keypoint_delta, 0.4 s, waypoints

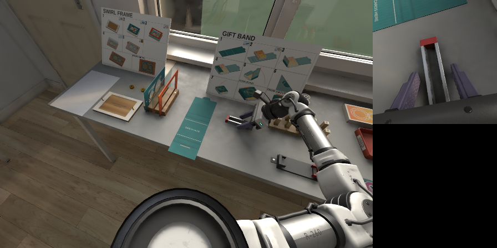R 244 596 472, -57 79 24, 40 1 92, 54. Base. Camera 616, 0 79 61, 100 0 0

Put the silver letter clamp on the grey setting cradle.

R501501501517500541481500458 B500500500
